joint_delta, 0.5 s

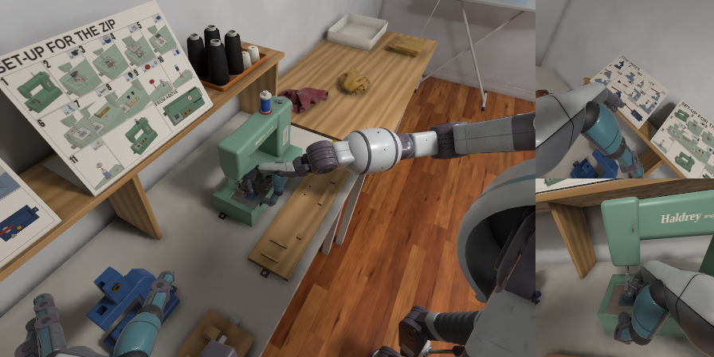R joints 57 29 -66 104 23 -45 79, 659 138 78, 0 62 -79, 99 11 9, 21, tips 24 29 134, 26 85 135, 9 56 79. L joints 5 25 67 139 58 -71 67, 420 598 455, 87 -37 -32, -42 -90 -9, 119, tips 21 13 152, 30 -130 154, 6 -130 154. Torso joints 514. Base. Camera 160 566 850, 50 -48 -72, -68 -73 1

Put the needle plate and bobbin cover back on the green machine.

R507495498486510501494485t501506498i500492497m500500500 L500500499500500500500500 B500500500
